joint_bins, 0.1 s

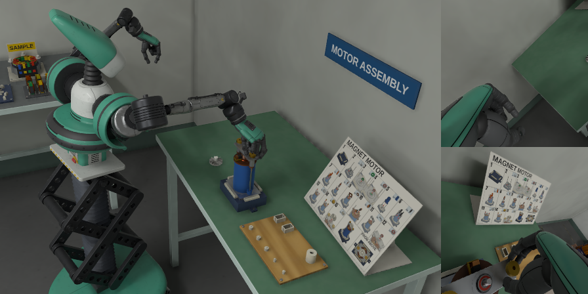R joints 30 127 -27 119 83 -70 85, 376 -523 233, -1 0 -100, 42 -91 -1, 28, tips 15 25 124, 23 68 126, 6 69 126, -10 40 66, -21 39 59. L joints 83 58 -35 123 -94 101 -146, 410 183 339, -1 0 -100, -91 42 1, 8, tips 15 -31 124, 15 -63 126, 7 -44 74, -10 -40 66, -22 -39 59. Torso joints 261. Base. Camera -631 -1512 1161, 55 64 -54, 77 -64 3

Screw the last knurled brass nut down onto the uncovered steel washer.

145 127 112 125 141 147 77 76 128 128 128 128 128 128 128 128 128 128 128 128 128 128 128 128 128 128 128 128 128 128 19 128 128 128 128 128 128 128 128 128 128 128 128 128 128 128 128 128 128 128
